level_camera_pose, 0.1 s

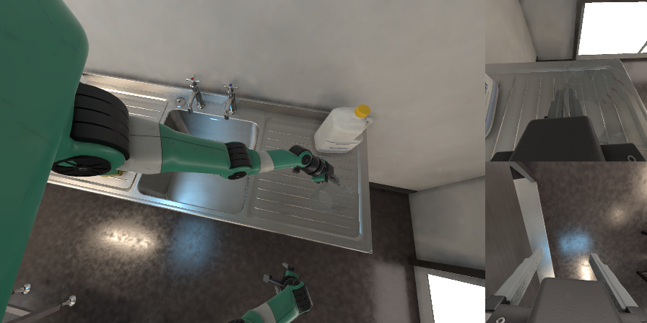R 160 864 -173, 0 100 0, -41 0 -91, 80. L 371 694 180, 76 62 -21, -20 -8 -98, 9. Base. Camera 1717, 0 93 36, 100 0 0
R540716207500600500459500409080 L593673295576562479480492402009 B500500500

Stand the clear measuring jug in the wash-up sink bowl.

L588667297577562483485492401001
